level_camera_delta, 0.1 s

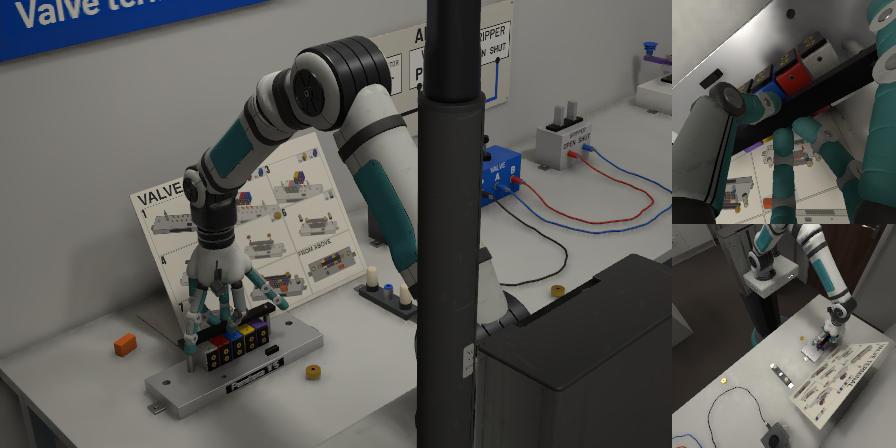R -216 846 1332, 0 100 -2, -67 2 75, 16, tips 0 -17 146, 89 -29 145, 9 13 145, -10 13 145, -100 -33 140. Base. Camera 935, -2 45 89, 100 3 0

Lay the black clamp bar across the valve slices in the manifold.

R500506500500500500485t500522486i501500500m499483491r501484492l500500500 B500500500
